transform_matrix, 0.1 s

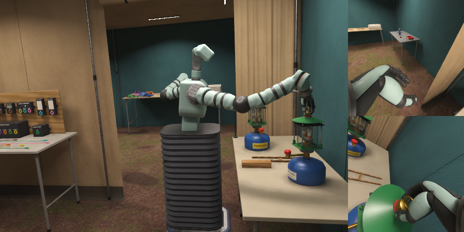R 619 -373 360, 0 0 -100, 69 72 0, 29, tips 13 18 105, 18 60 105, 3 60 105. L -2 621 388, 65 -19 -74, -8 -98 19, 30, tips 13 -18 104, 18 -61 105, 3 -60 105. Base. Camera 199 -1804 638, -18 97 -18, 98 17 -7
right matrix: -0.723 0.691 -0.003 0.619 0.691 0.723 0.004 -0.373 0.005 0.001 -1.000 0.360; gripper: 0.029; thumb: 0.013 0.018 0.105; index: 0.018 0.060 0.105; middle: 0.003 0.060 0.105
left matrix: 0.760 -0.075 0.645 -0.002 0.067 -0.979 -0.193 0.621 0.646 0.190 -0.739 0.388; gripper: 0.030; thumb: 0.013 -0.018 0.104; index: 0.018 -0.061 0.105; middle: 0.003 -0.060 0.105
base: 0.000 0.000 0.000

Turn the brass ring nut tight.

right matrix: -0.721 0.693 -0.004 0.619 0.693 0.721 0.003 -0.373 0.005 -0.001 -1.000 0.360; gripper: 0.020; thumb: 0.013 0.024 0.105; index: 0.018 0.055 0.105; middle: 0.003 0.055 0.105
left matrix: 0.761 -0.075 0.645 -0.002 0.067 -0.979 -0.193 0.621 0.646 0.190 -0.740 0.388; index: 0.018 -0.060 0.105; middle: 0.003 -0.061 0.105
